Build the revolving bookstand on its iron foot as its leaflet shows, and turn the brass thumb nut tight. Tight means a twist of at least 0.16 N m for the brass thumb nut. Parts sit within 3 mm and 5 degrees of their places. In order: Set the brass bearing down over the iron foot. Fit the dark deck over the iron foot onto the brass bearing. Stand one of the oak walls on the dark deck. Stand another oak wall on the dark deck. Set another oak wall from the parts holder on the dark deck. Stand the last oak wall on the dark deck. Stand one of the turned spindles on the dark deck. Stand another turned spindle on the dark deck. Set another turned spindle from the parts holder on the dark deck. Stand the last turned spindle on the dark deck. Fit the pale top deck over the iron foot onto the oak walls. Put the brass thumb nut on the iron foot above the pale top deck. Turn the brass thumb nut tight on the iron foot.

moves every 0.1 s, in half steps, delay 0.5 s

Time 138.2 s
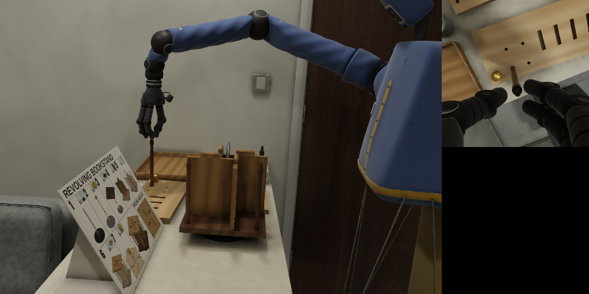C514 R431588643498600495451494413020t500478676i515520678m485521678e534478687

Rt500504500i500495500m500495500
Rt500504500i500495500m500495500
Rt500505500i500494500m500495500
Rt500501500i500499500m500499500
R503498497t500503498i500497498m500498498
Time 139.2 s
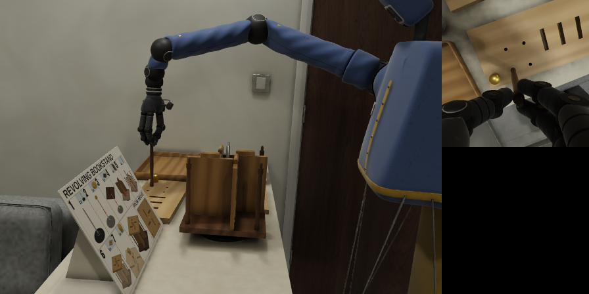C514 R431594642498600495451494413004t500485677i515511679m485513679e533482688

R531438466500484500500
R554450439500472500500m500492497
R574466415500464500500e515464496
R584476404498458499500e514466493
R585476402498456499500e511470490
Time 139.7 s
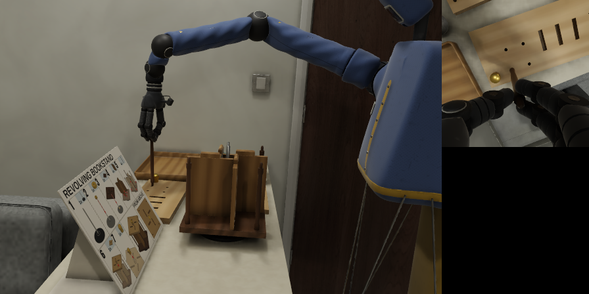C514 R432589642498600494452494413000t500487676i515509677m485512678e534479687

R585480402498456499500e508474484
R585480402498456499500e505476480
R585480402496456498500e504478478
R584480404497458497500e502478472
R582486408499460497500e499482469
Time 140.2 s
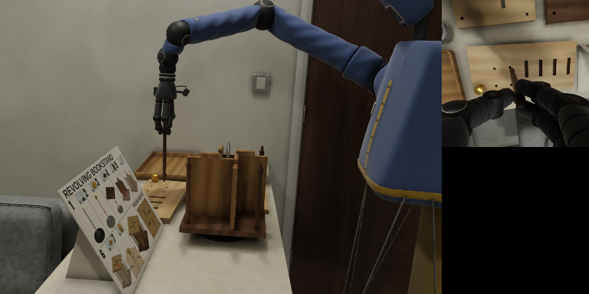C514 R448578622499600493481493402000t500487676i515509677m485512677e539468687

R573496417498462499500e495488467
R548514443498474499500
R522528472499488497500
R507524490
R502508496498500499500
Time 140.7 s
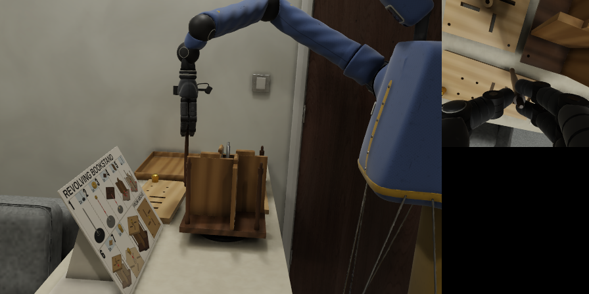C514 R470574597502600492520492402000t500487676i515509677m485512677e542459682

hold
hold
R503496497
hold
R503500499
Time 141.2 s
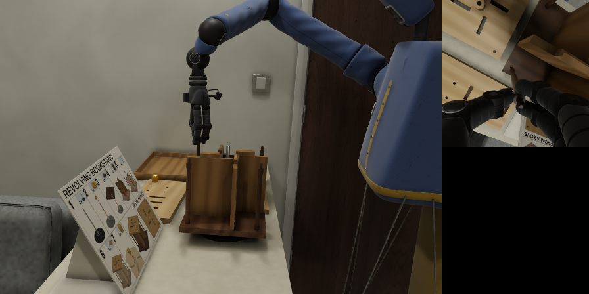C514 R478578587504600493536492407000t500487676i515509677m485512677e540459677

R506500501
R509500504
R511500505
R508504502
R504508500
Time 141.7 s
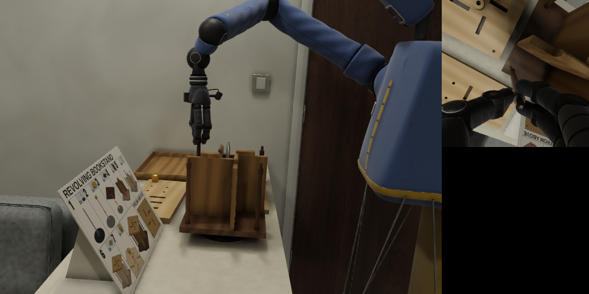C514 R479578587503600492535491407000t500487676i515509677m485512677e540459677

R503510499
R502510496
R502508496
R501508498
R503508499
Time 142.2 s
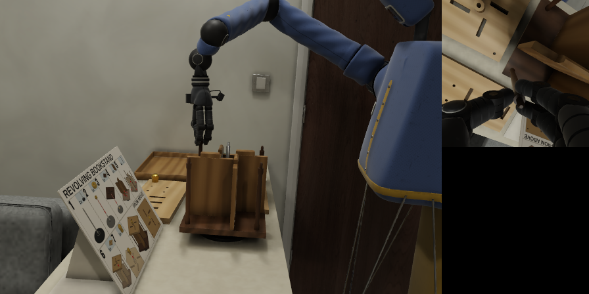C514 R480579588503600492535491407000t500487676i515509677m485512677e541460679

R502508496
R502508496
R500508496
R502506496503500499500t500508497i500497499
R502502496
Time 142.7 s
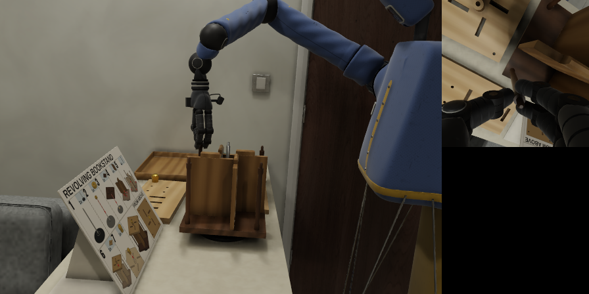C514 R480582588504600492535491407000t500487676i515509677m485512677e539462679

R502498496500500500500i500495498m500493498
R503498497
hold
hold
hold
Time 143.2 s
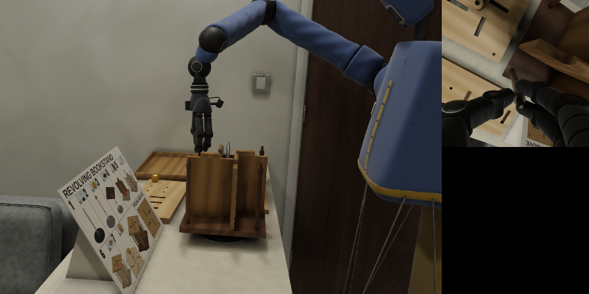C514 R480585588504600493535492407000t500487676i515509677m485512677e538463679

hold
hold
Rt500506498i500496499m500495498
Rt500502499i500499499m500498499
Rt500499500i500501500m500501500
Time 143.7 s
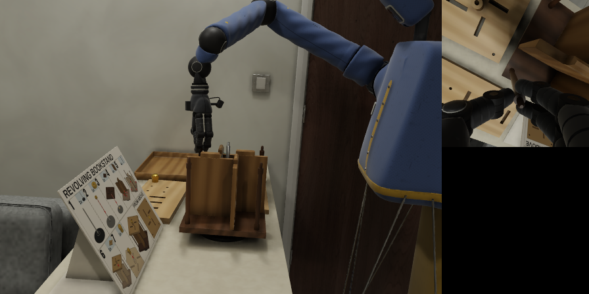C514 R480585588504600492535492407000t500488676i515509677m485512678e538463679

Rt500498500i500502500m500502500
Rt500497500i500504500m500503500
Rt500496500i500505500m500504500
Rt500492500i500512500m500508500
Ri500511501m500508500
Ri500507501m500505500
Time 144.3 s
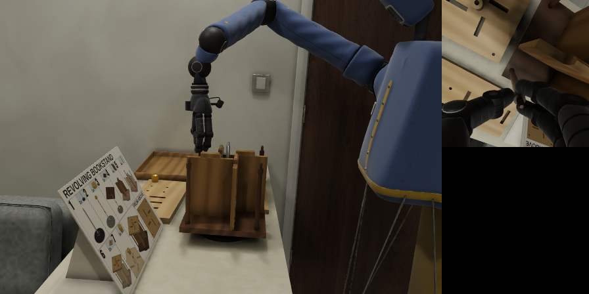C514 R480585588504600492535492407002t500486676i515509677m485513678e538463679

Rm500501500
R502494496
R501476498e506486496
R504456502500496500500t500495501i500505500m500504500
R518444517502482501500t500491501i500509500m500509500
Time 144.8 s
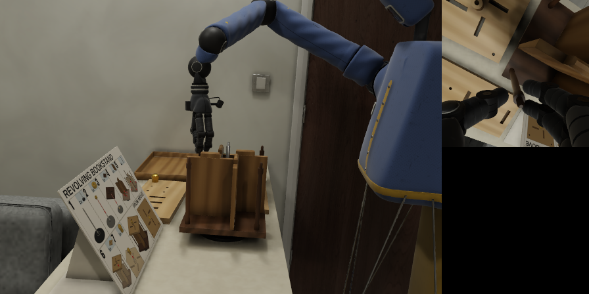C514 R480585588504600492535492407020t500478676i515520678m485521678e538463679

R535448538502466501500
R556476565502456501500e543466551
R571510585502452501500e543480568
R576528592500450500500e544492577
R576532592501450498500e544496577
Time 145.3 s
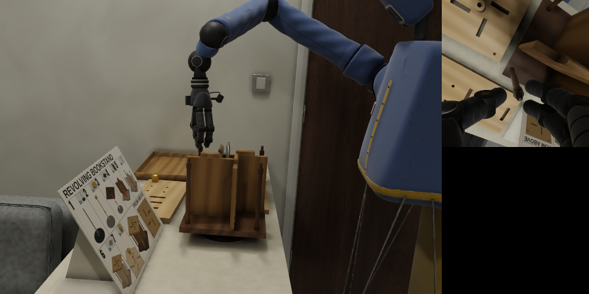C514 R481579588504600493538492408025t500475676i515523678m485523678e540460679

R575540590503450499500e540502571
R571550581502450501500e532510563
R556564561502450501500e514522546
R538576542502454501500e494532523
R519588522502458501500e475540506
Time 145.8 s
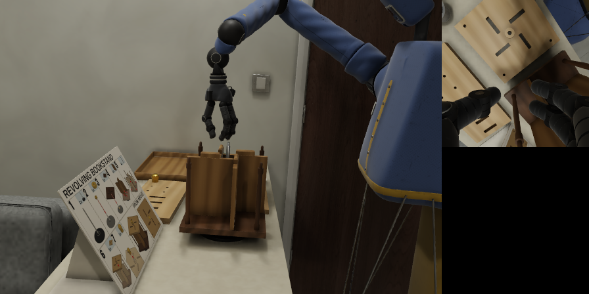C514 R498578609505600495573493432039t500469677i515530678m485530678e552452694

R508592506500460500500e463546494
R504594500500462500500e458552487
R504592500501464503500e458554485
R503592497501466503500e458554485
R503588497499466502500
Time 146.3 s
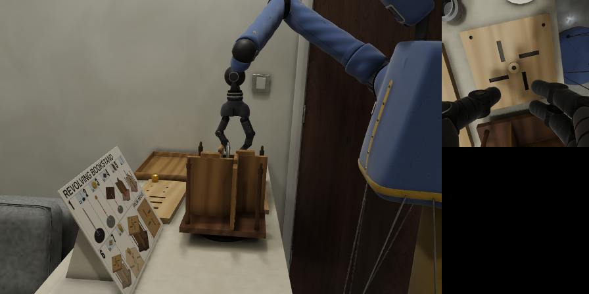C514 R512596626505600499596495471039t500469677i515530678m485531678e559455708

R502572496499472502500e469568505
R501552498498480504500e480570519
R501526498499490502500e491546520
R503506497499496502500
hold
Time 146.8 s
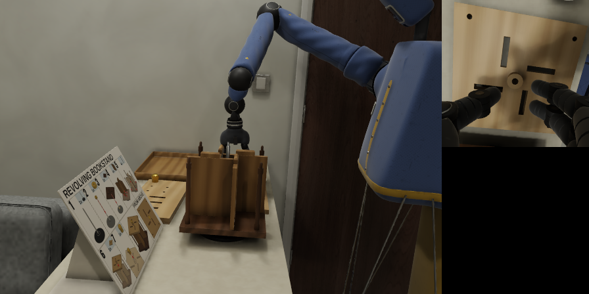C514 R513622627505600501600495506040t500469677i515530678m485531678e548468704

hold
R501510498502500501500t500501500i500499500m500499500e494520504
R503522499504500502500e490538508
R503528499e490546513
R501524498t500505500i500495500m500496500e492544516
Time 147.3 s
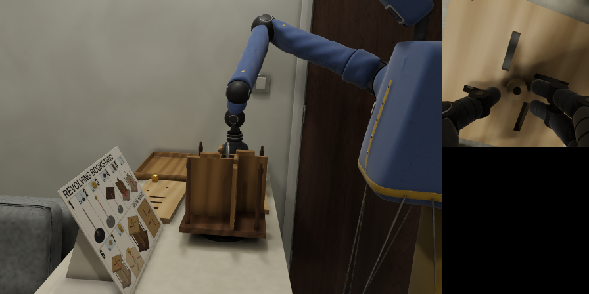C514 R513632627504600501598496519040t500469677i515530678m485531678e543480706

Rt500506500i500494500m500495500e497526512
R503504497t500506500m500495500
R503504497500500500500t500506500i500494500m500495500
Rt500506500i500499500m500495500
Rt500506500m500495500
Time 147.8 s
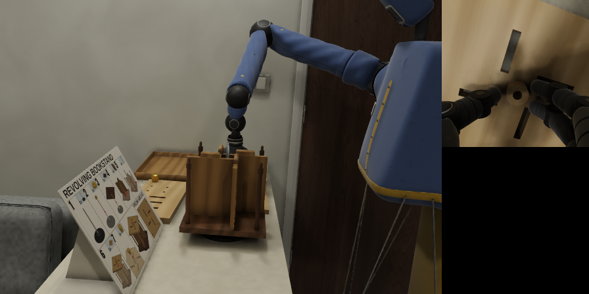C514 R513637627503600502598497519038t500469677i515530678m485530678e541486707

Rt500506499m500500499
Rt500507499m500501499
hold
Rt500505498i500494498m500495499
Rt500514494i500486495m500486496
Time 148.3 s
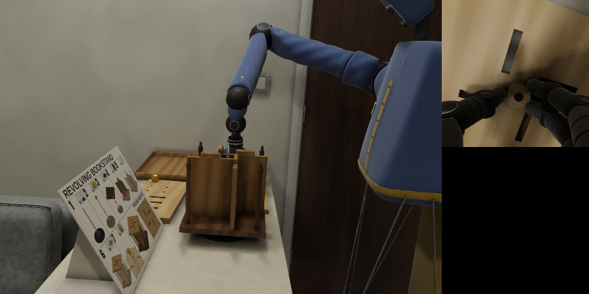C514 R513637627502600502598498519026t500476677i515525679m485524678e541489709

Rt500523489i500479492m500479493
Rt500525488i500479492m500478492
hold
R505498498i500481493
R505486498
R503470497
R502452496
R502440496
R501412498e526446505
R501390498e536428508
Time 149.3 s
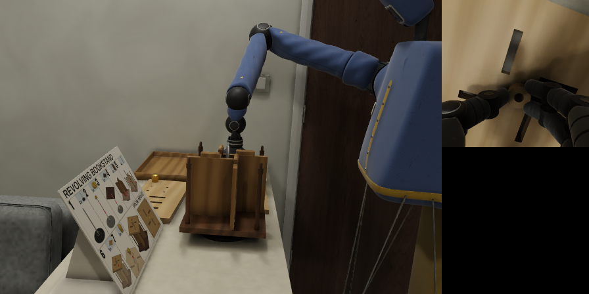C514 R513638627502600502598498519018t500481676i515522677m485522677e541489708

R502374496e542424509
R501368498e547426508
R501364498e551424508
R501362498e553426505
R501364494e549430498
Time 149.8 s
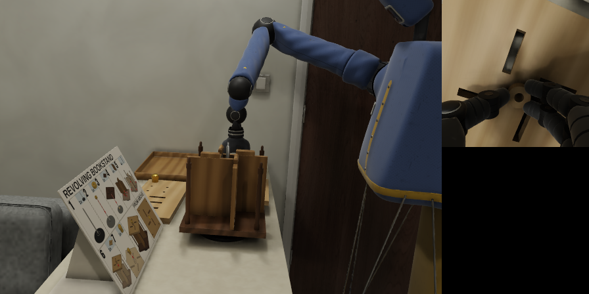C514 R513626627502600502598497519018t500481676i515521677m485522678e545481710

R500366487e544434490
R495376463e528438469
R491390434e507444446
R488416402503502499500e481456421
R484440382e465470404
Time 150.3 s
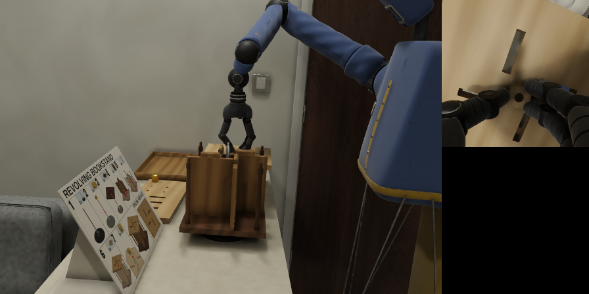C514 R513591627502600502598498519018t500481676i515521677m485522678e559459712

R484458373e460480400
R484462373e463484399
R487464375498500499500e465486398
R488464373e467488395
R486468372e471492392
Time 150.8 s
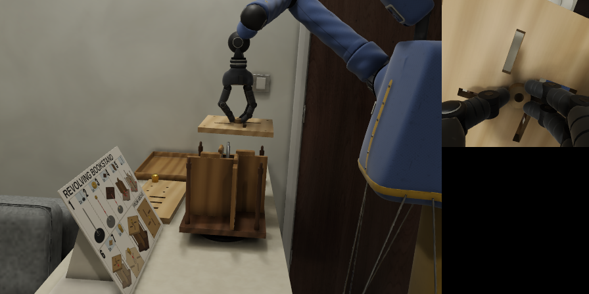C514 R511562614502600502598497518018t500481676i515521677m485521678e564443701

R484476376e472500393
R489498396e473512410
R493522424500502500500e470522436
R497538463e470530469
R499540488e477528494
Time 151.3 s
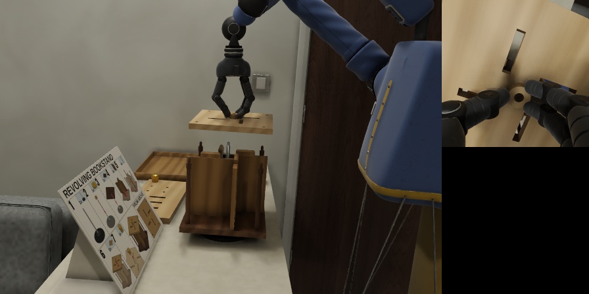C514 R506553580503600502598496518018t500481676i515521677m485521678e554437672

R502526501e487520505
Re496508505
hold
R503492499
hold
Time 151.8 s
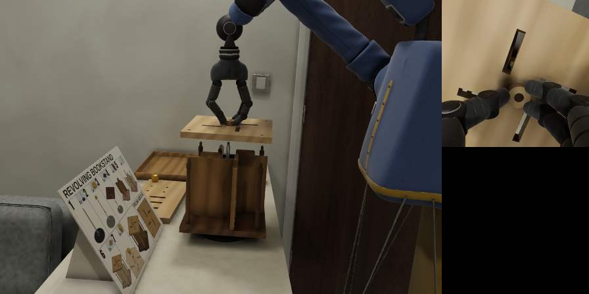C514 R503556557504600503598496517018t500481676i515521677m485521678e547440651

hold
hold
R501494498
hold
R503494499
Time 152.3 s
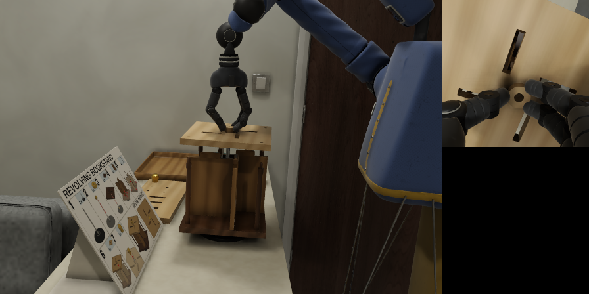C514 R503560557504600502598496517018t500481676i515521677m485521678e545443651

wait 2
R502496496500498500500
R502500496498496499500
R502502496498494499500
R501502498498494499500
R501502498
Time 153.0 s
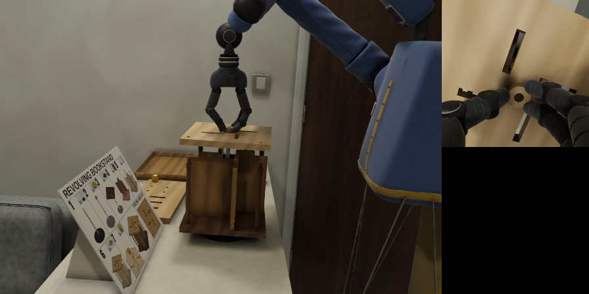C514 R503560557504600502599496517018t500481676i515521677m485521678e545443652

R502504496500498500500
R502504496
R503504497
R503504499
R501504498
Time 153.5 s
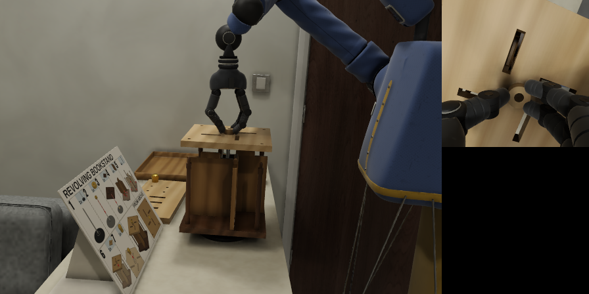C514 R502561557504600501598496521018t500481676i515521677m485521678e544444652

R502504496
R503504497
R503506497
R503506499e496506500
R503506499e495506497
